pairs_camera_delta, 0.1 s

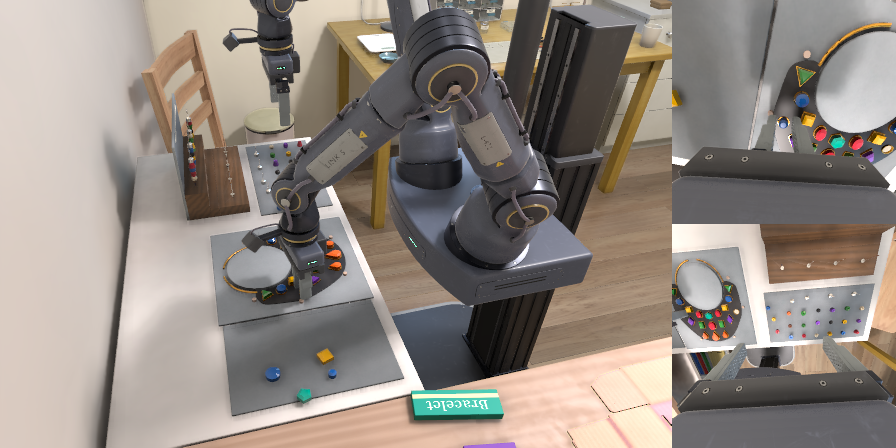R -119 -247 1086, 0 79 61, -26 -59 77, 110. L -63 118 958, 0 80 60, -41 -55 73, 22. Camera 1497, 0 -79 -61

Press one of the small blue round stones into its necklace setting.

R: position x=+1 y=+0 z=+0 | L: position x=+1 y=+0 z=-1 rotation rx=+0.0 ry=-0.1 rz=+0.0 grip=+1
